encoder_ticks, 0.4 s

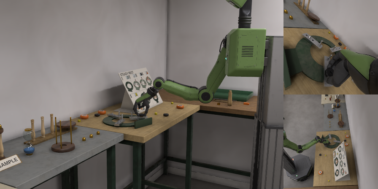R joints 21 4 88 -72 4, 599 -199 39, -1 -3 -100, 100 -9 0, 26, tips 13 26 124, 25 65 125, 7 67 124, -10 42 56. Torso joints 816. Base. Camera 377 1797 537, 11 -98 -18, -99 -11 1
2282,2099,3050,1228,2096,26,13,26,124,25,65,125,7,67,124,-10,42,56,816,0,0,2048

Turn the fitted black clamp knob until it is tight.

2281,2108,3049,1220,2228,10,20,58,111,22,49,119,5,53,118,-10,42,56,816,0,0,2048
